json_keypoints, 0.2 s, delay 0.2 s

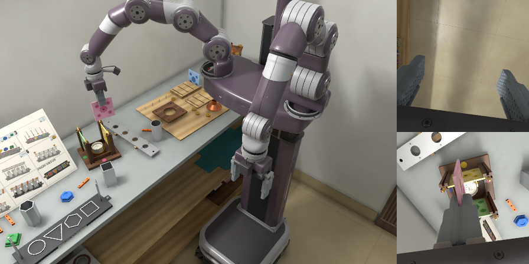R 375 -553 271, -1 0 -100, 32 95 0, 3. L 390 207 332, 0 0 -100, 0 100 0, 94. Base. Camera 987 540 1108, -57 -51 -65, -66 75 -1
{"right": {"points": [376.7, -552.7, 391.3, 371.8, -563.5, 271.4, 379.0, -541.9, 271.3]}, "left": {"points": [389.7, 207.0, 452.0, 389.6, 264.3, 332.1, 389.5, 150.3, 331.8]}, "base": [0.0, 0.0, 0.000]}

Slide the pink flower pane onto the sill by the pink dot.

{"right": {"points": [405.0, -549.5, 390.8, 402.3, -559.0, 270.8, 407.4, -539.6, 270.8]}, "left": {"points": [389.2, 206.9, 452.1, 389.1, 264.2, 332.2, 389.1, 150.2, 332.0]}, "base": [-0.1, 0.0, 0.000]}
